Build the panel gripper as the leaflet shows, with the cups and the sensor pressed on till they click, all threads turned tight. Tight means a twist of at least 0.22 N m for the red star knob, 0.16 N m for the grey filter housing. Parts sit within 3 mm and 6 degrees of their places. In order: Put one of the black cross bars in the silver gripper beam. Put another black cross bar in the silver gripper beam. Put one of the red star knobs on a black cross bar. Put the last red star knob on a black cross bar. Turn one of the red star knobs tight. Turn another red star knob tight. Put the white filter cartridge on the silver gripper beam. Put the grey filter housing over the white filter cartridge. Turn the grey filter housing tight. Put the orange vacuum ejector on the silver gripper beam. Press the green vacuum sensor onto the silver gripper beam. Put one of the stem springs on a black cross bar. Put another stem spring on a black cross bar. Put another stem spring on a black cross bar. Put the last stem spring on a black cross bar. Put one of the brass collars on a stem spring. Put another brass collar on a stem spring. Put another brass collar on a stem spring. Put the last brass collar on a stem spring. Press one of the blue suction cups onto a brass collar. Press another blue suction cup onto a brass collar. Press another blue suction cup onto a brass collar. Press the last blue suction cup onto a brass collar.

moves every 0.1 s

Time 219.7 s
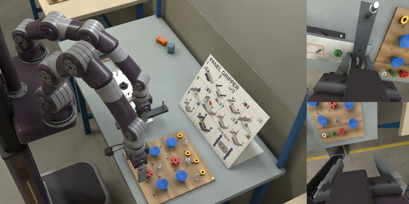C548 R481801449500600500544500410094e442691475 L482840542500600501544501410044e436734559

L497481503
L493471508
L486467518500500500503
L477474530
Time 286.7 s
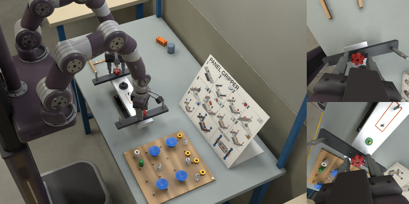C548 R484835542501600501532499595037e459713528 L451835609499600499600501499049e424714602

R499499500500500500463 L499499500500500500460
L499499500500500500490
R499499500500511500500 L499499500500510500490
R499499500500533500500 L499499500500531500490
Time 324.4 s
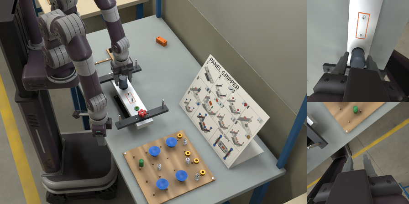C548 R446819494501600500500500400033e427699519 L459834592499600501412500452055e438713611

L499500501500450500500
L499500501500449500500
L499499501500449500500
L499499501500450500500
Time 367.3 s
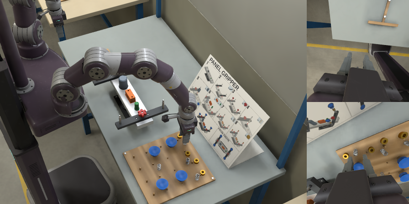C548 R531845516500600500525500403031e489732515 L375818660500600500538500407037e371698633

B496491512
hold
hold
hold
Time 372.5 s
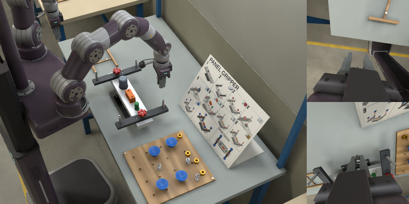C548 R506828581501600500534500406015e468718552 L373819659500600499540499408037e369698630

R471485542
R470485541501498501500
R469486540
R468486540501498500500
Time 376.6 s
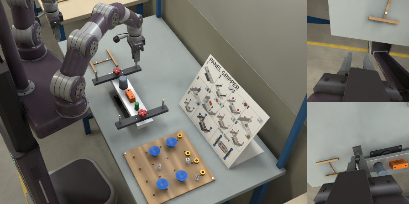C548 R475825621500600500539500408015e450724572 L373819659500600499540499408037e369698630

R500504498
R500509498
R500515499
R500519499501500500500
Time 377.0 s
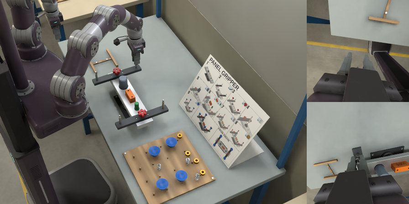C548 R475830621500600500539500408015e451727573 L373819659500600499540499408037e369698630

R500517499
R500512498501500500512
R500506498
R499500499500500500500
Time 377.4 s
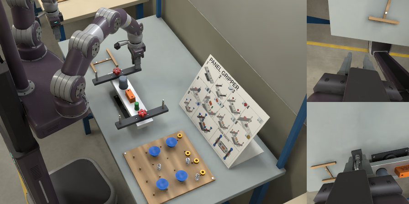C548 R475835621500600501539501408027e451730574 L373819659500600499540499408037e369698630

R499492499
R500485498
R500473496500501500500
R500462492500503500500
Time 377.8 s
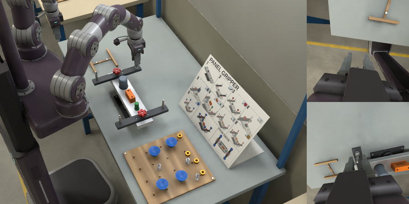C548 R475826620500600501538501408027e451726572 L373819659500600499540499408037e369698630

R500458481500504500500
R501461469500504500504
R501472458500504500500
R501484451499505501500
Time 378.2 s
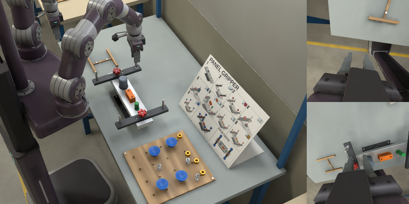C548 R476812606501600502532502405031e449710562 L373819659500600499540499408037e369698630

R501495447499504501500
R502504446499504500500
R502509447499504500500
R502511447499503500500
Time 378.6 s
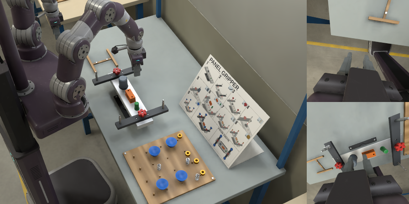C548 R477814584500600502527502404031e450702550 L373819659500600499540499408037e369698631

R504511446499503500500
R505512446499503500500
R506512447499503500500
R507512448499503500500
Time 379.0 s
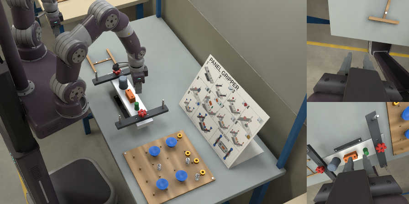C548 R479819564500600502523502403031e453700540 L373819659500600499540499408037e369698631

R508512448499503500500
R509512448499503500500
R511512448499503499500
R512512448499503499500
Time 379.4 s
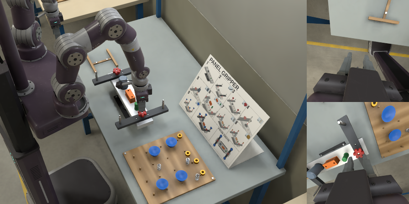C548 R484825540501600502518502402031e460701530 L373819659500600499540499408037e369698631

R512512448499504500500
R514512449499504500500
R515512449499503499500
R515513449498503499500
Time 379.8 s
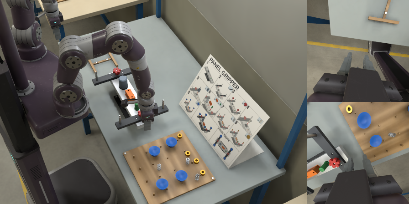C548 R490830518501600502513502401031e467705516 L373819659500600499540499408037e369698631

R516512450498503500500
R517512450499503500500
R517513450499503499500
R517514452499503499500
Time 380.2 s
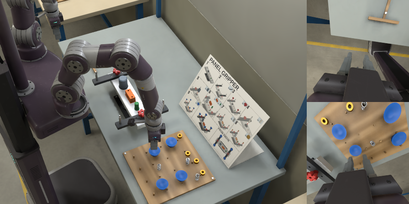C548 R498836497500600502509502400031e473712502 L373819659500600499540499408037e369698631

R515517457499503499500
R512520464498503500500
R508519476
R503514489
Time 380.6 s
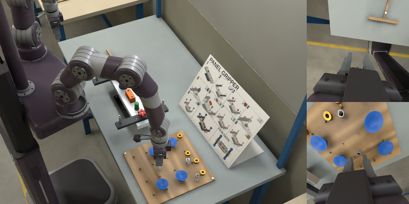C548 R502844485500600501506501400031e478720492 L373819658500600499540499408037e369698631

R501507496
R499502499
R499500500500500499500
hold
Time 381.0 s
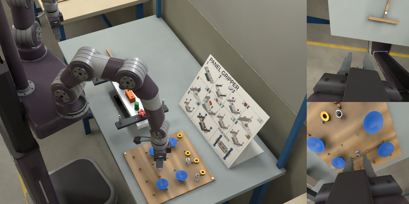C548 R503845484501600500506500400031e479722491 L373819659500600499540499408037e369698631

R499499499
hold
R499500500
R499504500
R499508500
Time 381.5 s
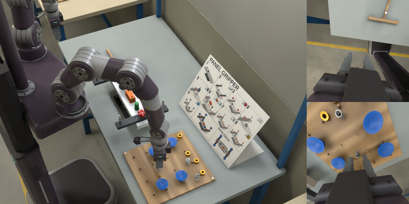C548 R502846484501600500506500400031e479723491 L373819659500600499540499408037e369698631

R500513500
R500517500
R499515500499500500500
R499510500
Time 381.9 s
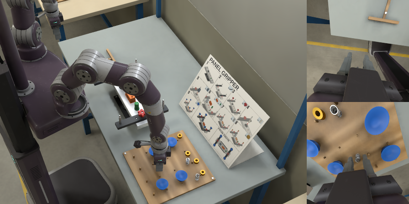C548 R502852484500600500506500400031e481728491 L373819658500600499540499408037e369698631

R499504500
hold
hold
R499500500500500500470
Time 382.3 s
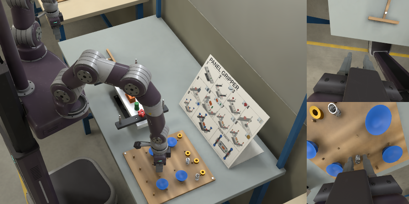C548 R502854485501600499506499400031e482730491 L373819658500600499540499408037e369698631

hold
hold
hold
R500498499
R500493499
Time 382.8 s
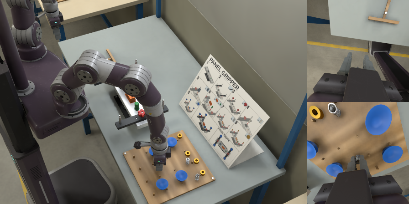C548 R502854485500600499506499400015e482730491 L373819658500600499540499408037e369698631

R499486500
R496477504500496500500
R493470510500492500500
R485469521500489500500
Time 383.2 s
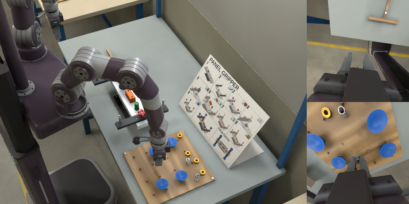C548 R501845486501600499511499401015e478721493 L373819658500600499540500408037e369698631

R478473533501486501500
R473479540501486501500
R471485542501487501500
R471489543501487500500
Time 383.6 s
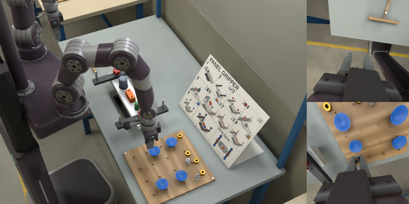C548 R491835502501600499531499405015e472710504 L373819659500600499540499408037e369698631

R471490543501487501500
R471490543501487501500
R470491543501487501500
R470491543500487501500
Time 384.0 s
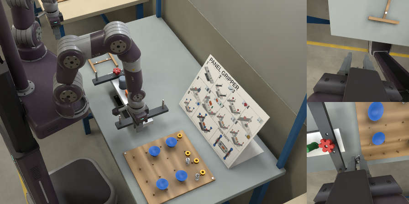C548 R479831521501600500548499413015e465705518 L373819659500600499540500408037e369698630

R471490543500487500500
R471490544501487500500
R469491543501488501500
R469491543501488501500
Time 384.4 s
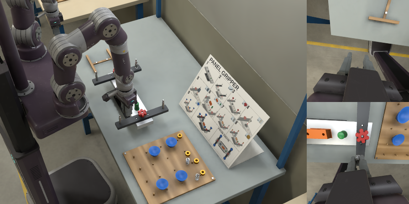C548 R467827540501600499564499423015e453701532 L373819659500600499540499408037e369698630

R470491544501487501500
R470491544501487501500
R470491543501487502500
R470491543501487502500
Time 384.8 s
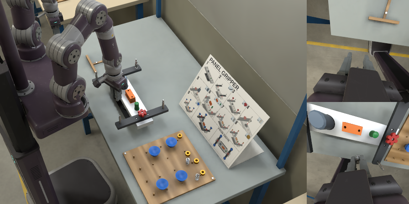C548 R454823559501600499577498437015e442698542 L373819659500600499540499408037e369698630

R470491543501487501500
R471490543501488501500
R471490543501488501500
R470491543501487502500
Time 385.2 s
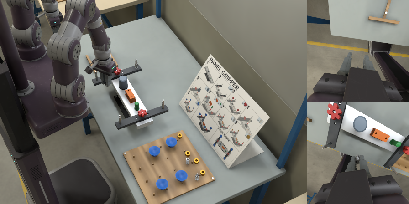C548 R442819577501600499588498452015e432698550 L373819659500600499540499408037e369698630

R471491542501487502500
R473492540501488501500
R476495535501489501500
R483501524501492501500
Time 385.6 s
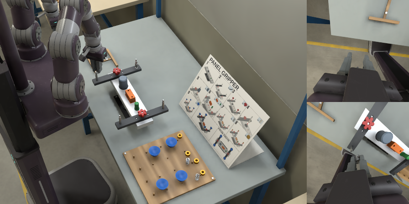C548 R430816595500600500595499469015e425700557 L373819659500600499540499408037e369698630

R490505513501495501500
R496503506
hold
hold
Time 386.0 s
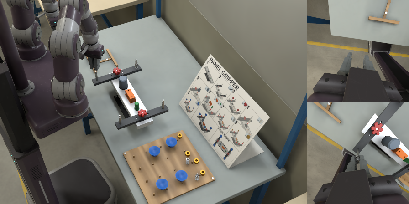C548 R428817599500600500596500473015e424702559 L373819659500600499540499408037e369698630

hold
hold
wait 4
R500501498
R500502498
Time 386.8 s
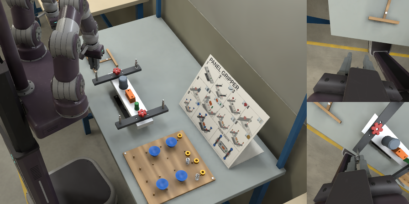C548 R428818599500600500596500473015e424702559 L373819659500600499540499408037e369698630

R500504498
R500504498
R500504498
R500505498
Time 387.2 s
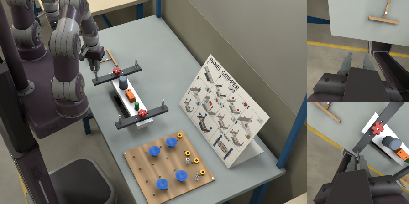C548 R428820598500600500596500473015e424703560 L373819659500600499540499408037e369698630

R500505499
R500505499
R500505499
R500505499
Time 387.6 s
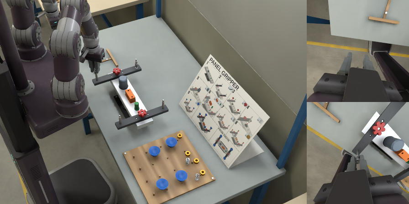C548 R428822598500600500596500473015e424705562 L373819659500600499540499408037e369698630

R500504499
R500504499
R500503499
hold
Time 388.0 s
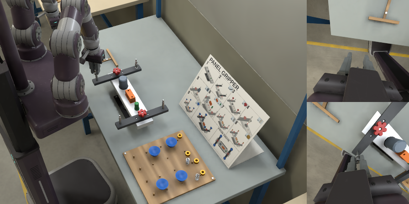C548 R428824598500600500596500473015e424706563 L373819659500600499540499408037e369698630

hold
hold
R500504498
R500509498
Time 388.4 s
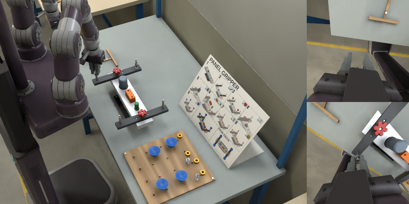C548 R428825598500600500596500473015e424707563 L373819659500600499540499408037e369698630

R500515499
R500519499501500499500
R500517499
R499512498501500500512
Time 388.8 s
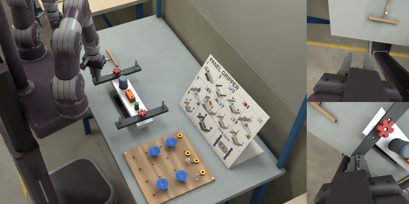C548 R428833598500600501596500473020e424712567 L373819659500600499540499408037e369698630

hold
R500500499500500500500
R500493499
R500484498500501500500
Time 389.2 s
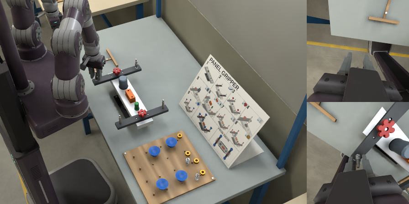C548 R428833598500600501596500473027e424713567 L373819659500600499540499408037e369698630

R503471496500506500500
R507461492500511500500
R515460483500515500500
R524464474500517500503
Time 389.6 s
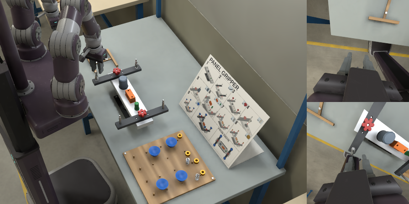C548 R433817594500600502590500456028e426701558 L373819659500600499540499408037e369698630

R531476467499518500500
R536488462499517500500
R538498460499516500500
R538505460499515499500
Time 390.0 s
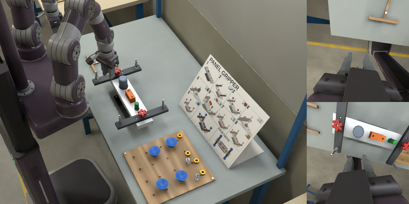C548 R448812578500600502576501436030e433694546 L373819659500600499540499408037e369698631

R538510460499513499500
R538512461499512499500
R538513460499512499500
R538513460499513499500
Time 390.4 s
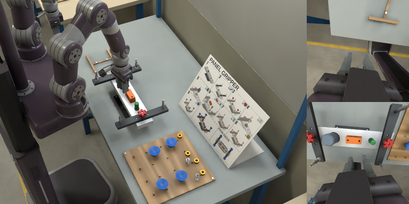C548 R465818562500600501563501423030e444696540 L373819659500600499540499408037e369698631

R537513460499513499500
R537513460499512499500
R538512460499512499500
R538513460499512499500
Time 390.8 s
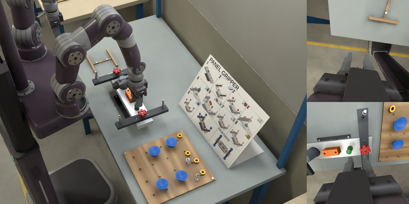C548 R479823547500600501550501413030e457700533 L373819659500600499540499408037e369698631

R538513460499512498500
R538513460499513498500
R538512460499513499500
R538513460499512499500
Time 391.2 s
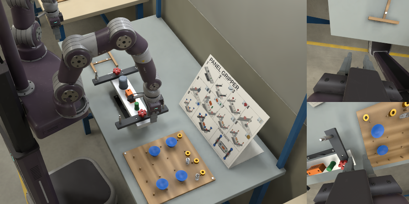C548 R497829529500600501531501405030e469706523 L373819659500600499540499408037e369698631

R537513460499512499500
R537513461499512499500
R537513461499512499500
R537513460499512499500
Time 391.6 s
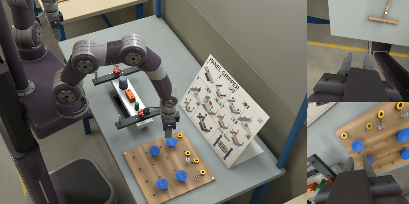C548 R513835512500600501513501401030e479715512 L373819659500600499540499408037e369698631

R537513460499513499500
R537513461499512499500
R534514464499511499500
R530514468499510499500
